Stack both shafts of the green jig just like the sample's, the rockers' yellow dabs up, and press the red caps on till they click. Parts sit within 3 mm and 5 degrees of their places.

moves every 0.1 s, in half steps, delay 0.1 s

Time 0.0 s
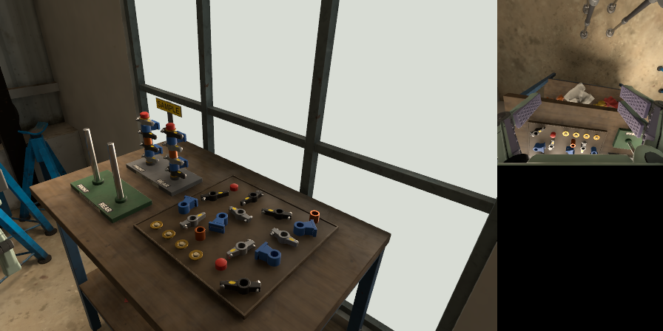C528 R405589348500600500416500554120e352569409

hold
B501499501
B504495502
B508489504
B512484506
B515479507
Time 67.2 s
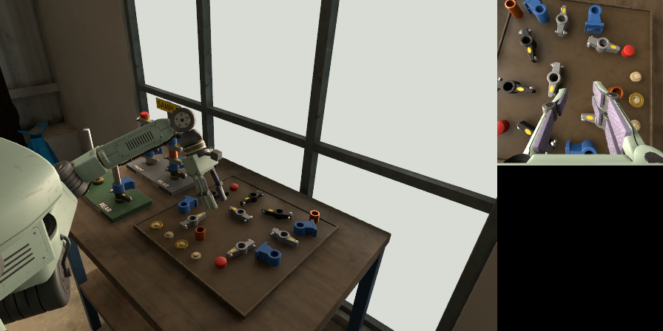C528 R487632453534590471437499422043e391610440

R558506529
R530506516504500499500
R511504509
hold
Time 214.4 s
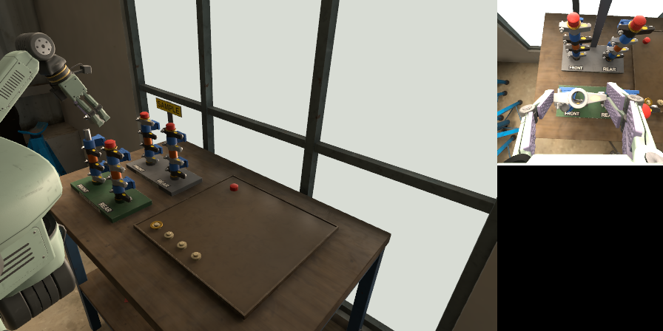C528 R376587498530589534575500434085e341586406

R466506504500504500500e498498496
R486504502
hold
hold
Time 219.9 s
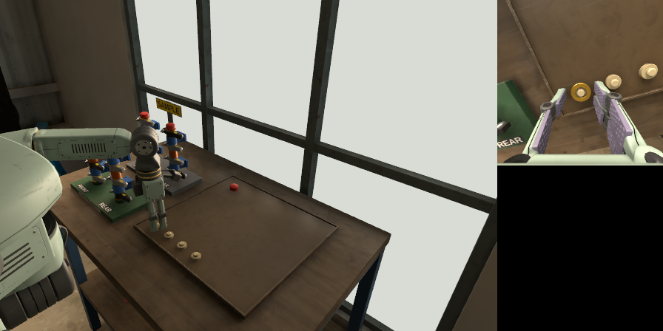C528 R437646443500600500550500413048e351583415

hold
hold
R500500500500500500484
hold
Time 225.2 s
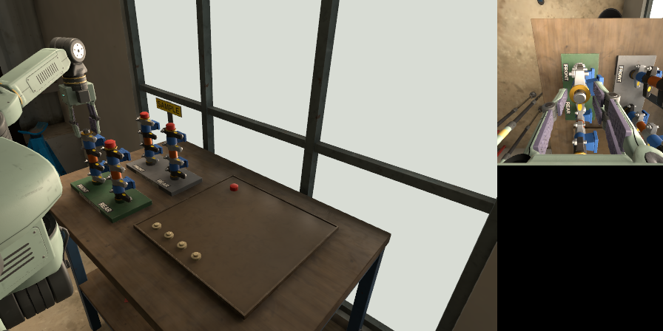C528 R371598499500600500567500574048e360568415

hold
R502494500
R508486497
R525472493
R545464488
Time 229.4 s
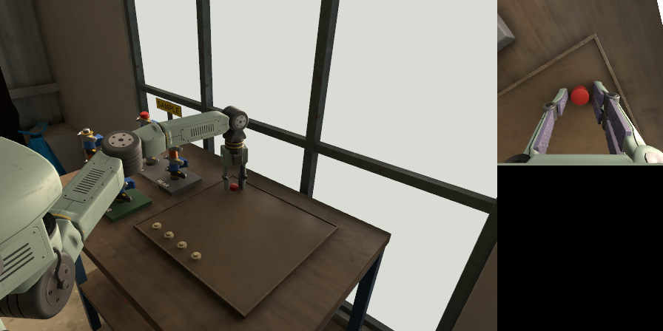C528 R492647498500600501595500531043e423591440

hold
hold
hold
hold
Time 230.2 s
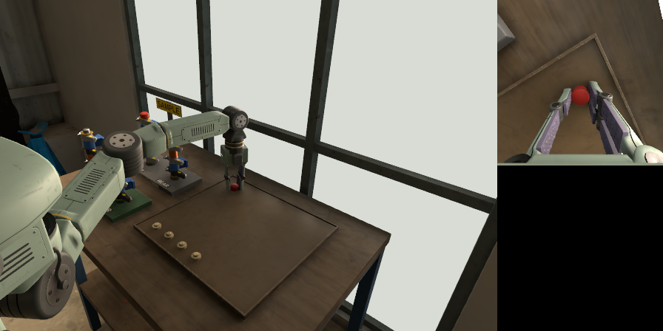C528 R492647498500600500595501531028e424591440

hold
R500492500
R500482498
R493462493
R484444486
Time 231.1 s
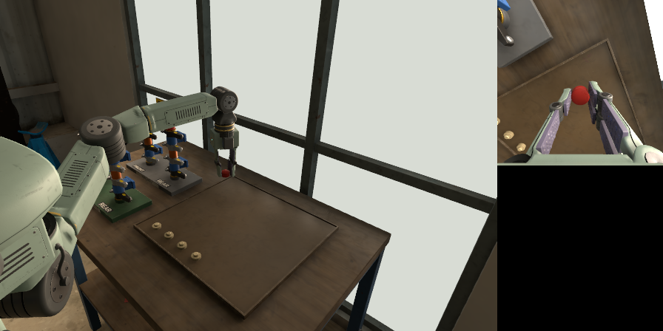C528 R480626492500600501591499542028e409578437

R401418468496444499500
R394424471496440499500e411456465
R386428476496438501500e411476467
R385432480496438501500e419478464
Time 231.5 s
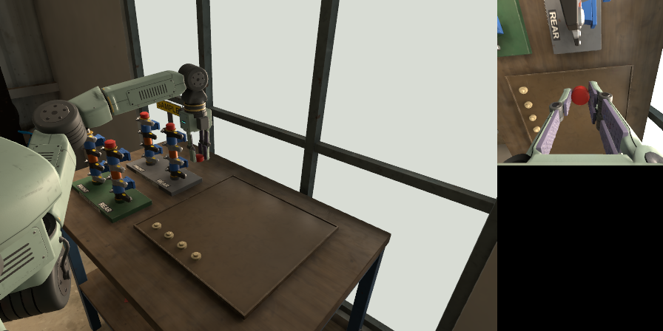C528 R461611486502600500569499572028e393569431

R383438487498438500500e424472455
R378440489498438500500e424486459
R374446494498438500500e430492460
R373454502498438500500e442486457
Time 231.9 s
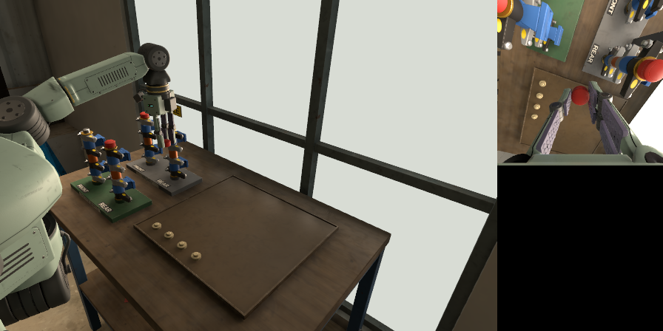C528 R436598483503600500531499595028e376565423

R370458508498438502500
R369462513498438502500
R372470520500438502500
R366478527501438504500
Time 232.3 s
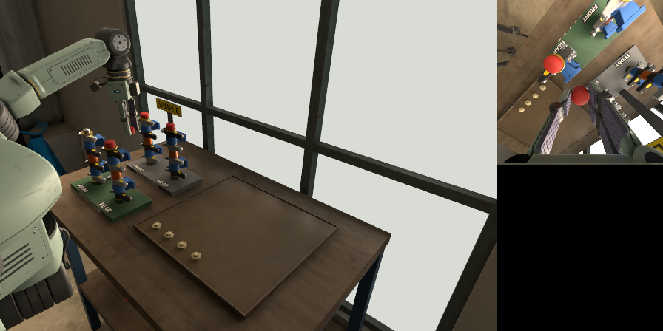C528 R404589486502600500479500598028e364561412

R374486536499446504500
R375494546498452502500
R395506550500466502500
R419514545502484502500
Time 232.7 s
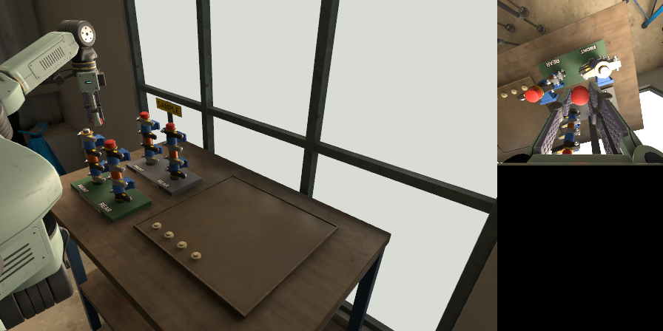C528 R379587495501600499448501585028e365562414

R445514531502494504500
R470510516
R489506505
hold
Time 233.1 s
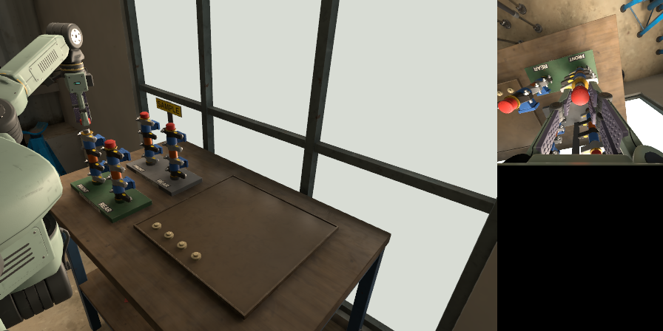C528 R371589499500600500445500584028e366564416

hold
R500500500
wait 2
R500512498
R498524498
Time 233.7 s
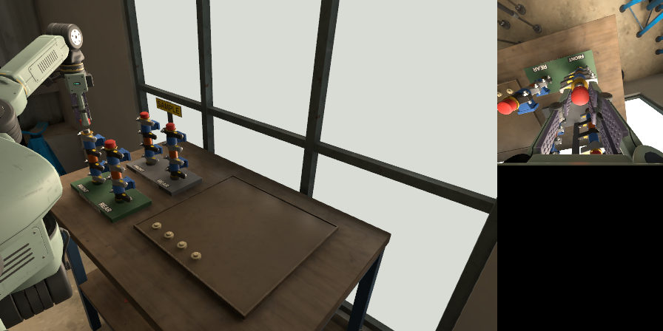C528 R371590499500600500446499584028e365564416

R498526498498500498500
R500522498
R502518500
R500516500
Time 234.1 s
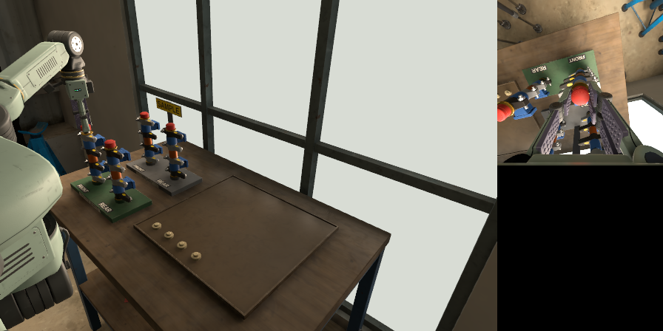C528 R371595499500600500446501584028e362566415

R500514500
R500516500
hold
hold
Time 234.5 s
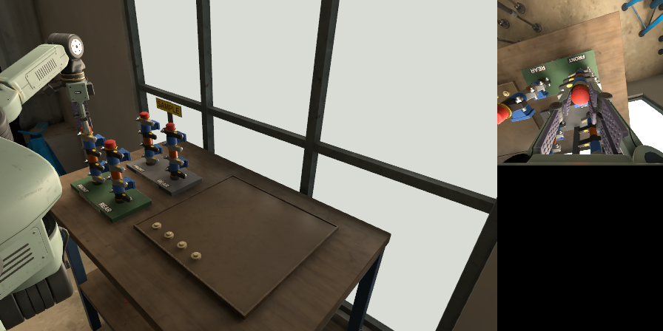C528 R371596499500600500446500584028e362566415

hold
R500506502
R500498500
R500496500
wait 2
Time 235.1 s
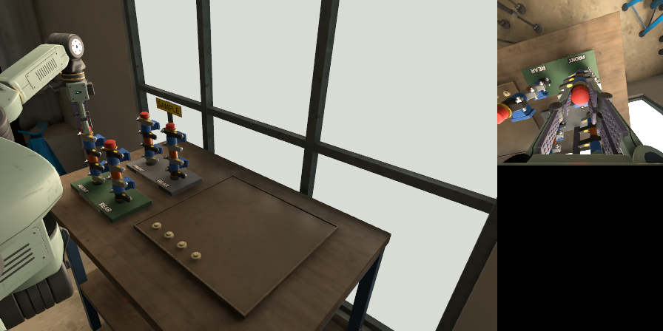C528 R371596499500600500446500584028e362566415

R500498500
R500500500500500500515
hold
hold
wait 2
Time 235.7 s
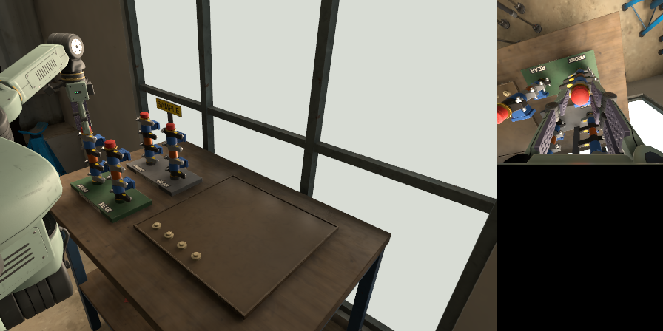C528 R371596499500600500446500584044e362566415

hold
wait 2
R500486500
R500466500500500500540
R500440500500500500540
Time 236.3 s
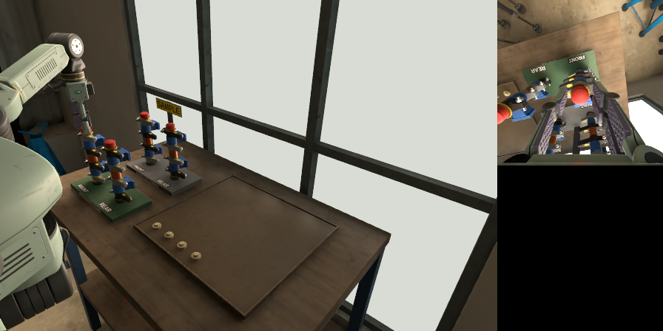C528 R371594499500600500445500584043e364565415

R500426500500500500540
R502442500500500502540
R500472500500500502540
R498492500500500500540
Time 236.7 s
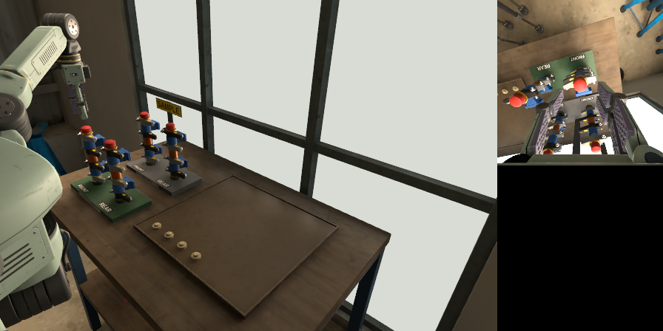C528 R371582499501600500445500584062e372562418

R500498502500500500540
R500500500500500500540
hold
hold
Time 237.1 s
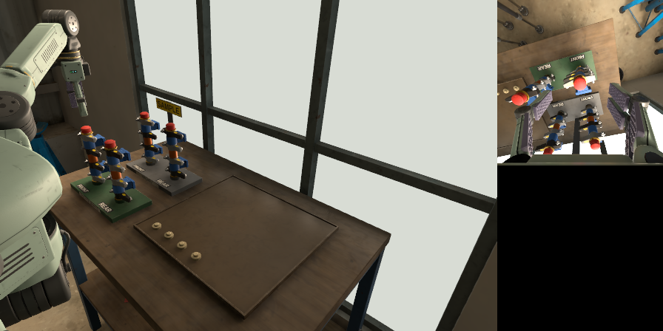C528 R371581499500600500446500584101e373561419

hold
hold
hold
hold
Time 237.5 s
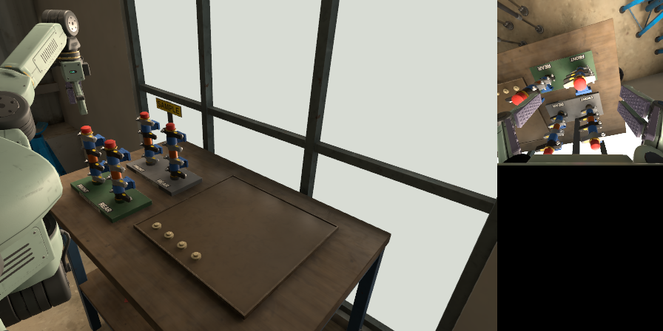C528 R371581499500600500446500584119e373561419

hold
hold
hold
hold
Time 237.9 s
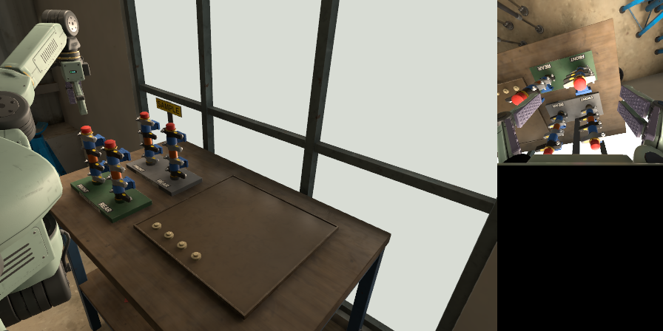C528 R371581499500600500446500584119e373561419

hold
hold
hold
hold
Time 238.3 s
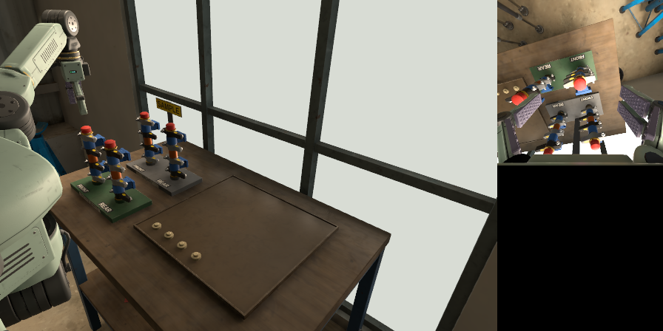C528 R371581499500600500446500584119e373561419

done
